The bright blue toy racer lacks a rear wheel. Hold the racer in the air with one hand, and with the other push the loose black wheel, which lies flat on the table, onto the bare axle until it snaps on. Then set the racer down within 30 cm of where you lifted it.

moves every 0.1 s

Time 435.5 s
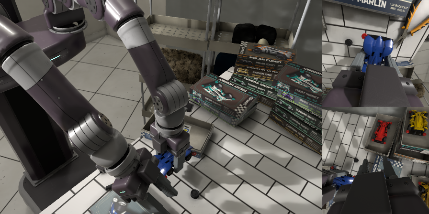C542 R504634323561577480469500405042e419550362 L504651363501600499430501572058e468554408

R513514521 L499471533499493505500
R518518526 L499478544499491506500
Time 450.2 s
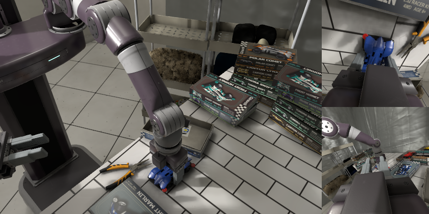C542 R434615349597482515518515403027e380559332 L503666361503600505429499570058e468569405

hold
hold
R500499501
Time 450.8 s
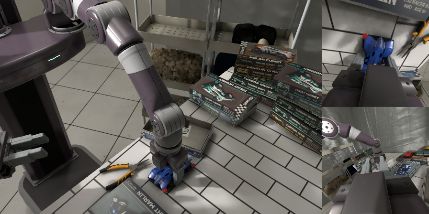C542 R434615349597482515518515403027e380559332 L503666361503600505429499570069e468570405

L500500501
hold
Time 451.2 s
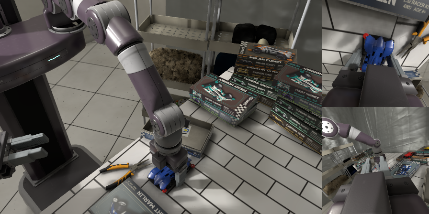C542 R434615349597482515518515403027e380559332 L503666361503600505429499570075e468570405

L499484501
L498474501
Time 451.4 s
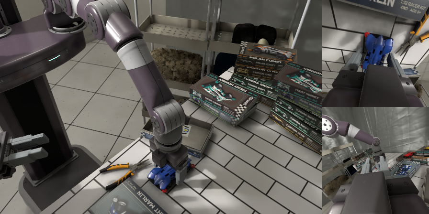C542 R435615349597482515518515403027e380559332 L503662361503600505429499570075e468567405

L497466502
L494460506
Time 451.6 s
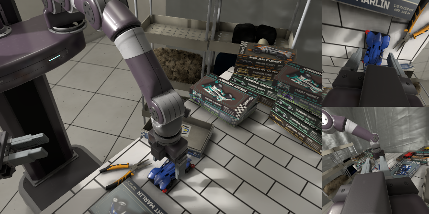C542 R434615349597482515518515403027e380559332 L503655361503600504429499570075e467561406

L491459511
L490465512
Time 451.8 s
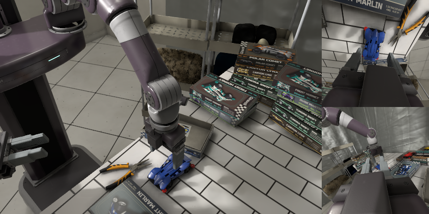C542 R434615349597482516518515403027e380559332 L501646364504600504429500570075e466552407

L492475510
L496486506
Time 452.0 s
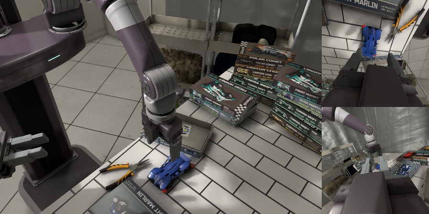C542 R434615349597482516518515403027e380559332 L499642365504600504429500570075e464546409

hold
hold
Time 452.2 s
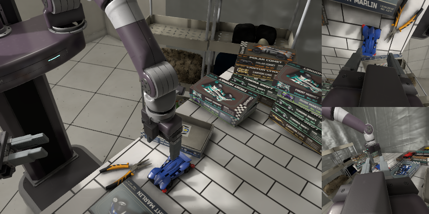C542 R434615349597482515518515403027e380559332 L499641366503600505429499570075e464545409

hold
hold
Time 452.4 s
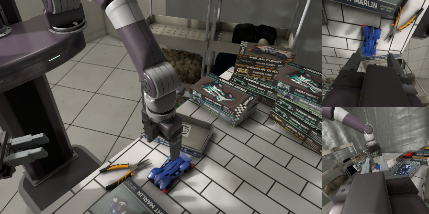C542 R435615349597482515518515403027e380559332 L499641365503600505429499570075e464545409

hold
hold
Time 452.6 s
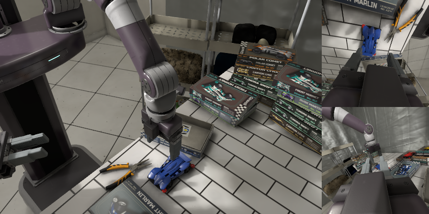C542 R434615349597482515518515403027e380558332 L499641366503600505429499570075e464545409

hold
hold
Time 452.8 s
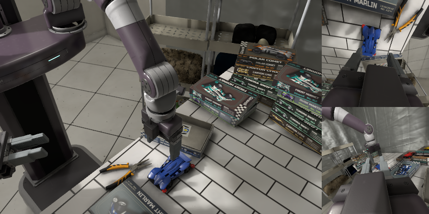C542 R434615349597482515518515403027e380558332 L499641366503600505429499570075e464545409

hold
hold
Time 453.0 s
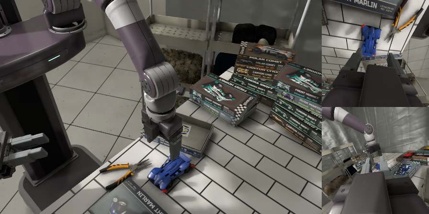C542 R434615349597482515518515403027e380558332 L499641366503600505429499570075e464545409

done
